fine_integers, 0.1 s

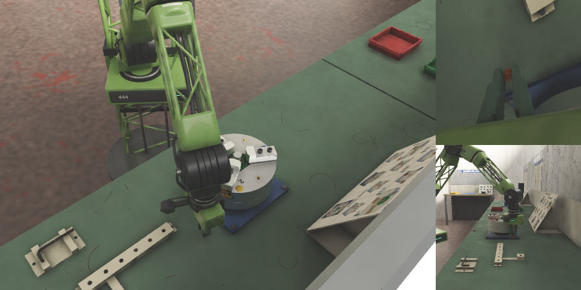R 866 206 27, 0 0 -100, -92 -38 0, 13. Base. Camera 1359 180 838, -69 7 -72, 8 100 2
86602,20586,2718,26118,-17443,-26,1261,0,0,0

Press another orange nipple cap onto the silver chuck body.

86663,20589,2836,26118,-17442,-30,0,-7,3,3
